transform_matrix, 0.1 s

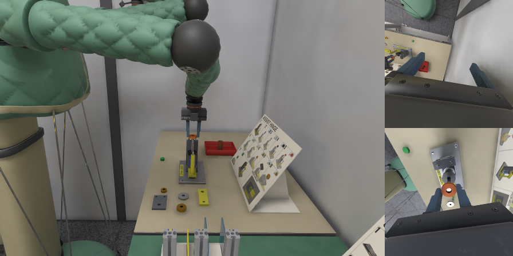R 623 81 195, 0 0 -100, 100 1 0, 35. L 302 578 640, 0 0 -100, 0 100 0, 110. Base. Camera 586 -992 602, 3 94 -33, 100 -2 3
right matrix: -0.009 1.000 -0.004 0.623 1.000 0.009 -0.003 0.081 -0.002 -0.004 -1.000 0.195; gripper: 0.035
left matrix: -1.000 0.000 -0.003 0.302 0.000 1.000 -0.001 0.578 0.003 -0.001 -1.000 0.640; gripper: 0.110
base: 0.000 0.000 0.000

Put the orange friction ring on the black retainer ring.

right matrix: -0.011 1.000 -0.003 0.623 1.000 0.011 -0.002 0.080 -0.002 -0.003 -1.000 0.177; gripper: 0.025
left matrix: -1.000 0.000 -0.002 0.302 0.000 1.000 -0.002 0.578 0.002 -0.002 -1.000 0.641
